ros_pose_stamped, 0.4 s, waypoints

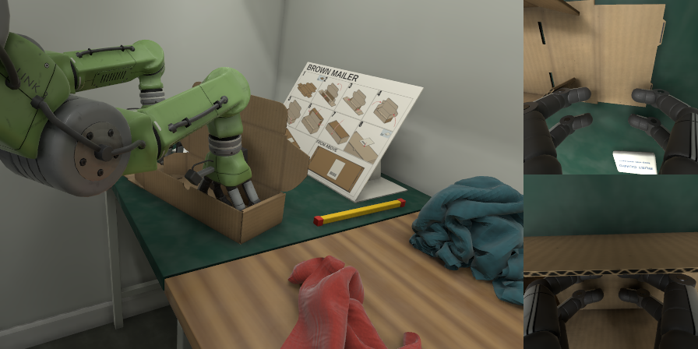R 503 -78 -1, 14 1 -99, -4 100 0, 12, tips 18 -15 126, 18 14 126, -18 17 130, -18 -17 131. L 546 219 11, 1 -22 -98, -4 98 -22, 46, tips 19 31 130, 18 -31 131, -18 -31 130, -18 31 131. Base. Camera 29 -555 371, 71 60 -38, 67 -74 9
right_pose: {position: {x: 0.5028, y: -0.0781, z: -0.0012}, orientation: {x: -0.018, y: 0.998, z: 0.002, w: 0.068}}
right_gripper: {position: 0.0124}
right_thumb: {thumb_x: 0.0185, thumb_y: -0.0148, thumb_z: 0.1262}
right_index: {index_x: 0.0184, index_y: 0.0137, index_z: 0.1262}
right_middle: {middle_x: -0.0184, middle_y: 0.0172, middle_z: 0.1301}
right_ring: {ring_x: -0.0184, ring_y: -0.0173, ring_z: 0.1305}
left_pose: {position: {x: 0.5456, y: 0.2188, z: 0.0110}, orientation: {x: -0.018, y: 0.994, z: -0.109, w: 0.001}}
left_gripper: {position: 0.0461}
left_thumb: {thumb_x: 0.0185, thumb_y: 0.0312, thumb_z: 0.1304}
left_index: {index_x: 0.0184, index_y: -0.0308, index_z: 0.1307}
left_middle: {middle_x: -0.0184, middle_y: -0.0306, middle_z: 0.1304}
left_ring: {ring_x: -0.0184, ring_y: 0.0309, ring_z: 0.1307}
base: {forward: 0.0000, left: 0.0000, turn_left: 0.000}

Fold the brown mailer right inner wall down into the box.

right_pose: {position: {x: 0.5001, y: -0.0796, z: -0.0125}, orientation: {x: -0.017, y: 0.997, z: 0.002, w: 0.070}}
right_gripper: {position: 0.0195}
right_thumb: {thumb_x: 0.0185, thumb_y: -0.0177, thumb_z: 0.1304}
right_index: {index_x: 0.0184, index_y: 0.0176, index_z: 0.1304}
right_middle: {middle_x: -0.0184, middle_y: 0.0166, middle_z: 0.1302}
right_ring: {ring_x: -0.0184, ring_y: -0.0168, ring_z: 0.1306}
left_pose: {position: {x: 0.5060, y: 0.1848, z: 0.0128}, orientation: {x: -0.019, y: 0.998, z: -0.043, w: 0.050}}
left_gripper: {position: 0.0464}
left_thumb: {thumb_x: 0.0185, thumb_y: 0.0312, thumb_z: 0.1303}
left_index: {index_x: 0.0184, index_y: -0.0314, index_z: 0.1302}
left_middle: {middle_x: -0.0184, middle_y: -0.0308, middle_z: 0.1302}
left_ring: {ring_x: -0.0184, ring_y: 0.0314, ring_z: 0.1302}
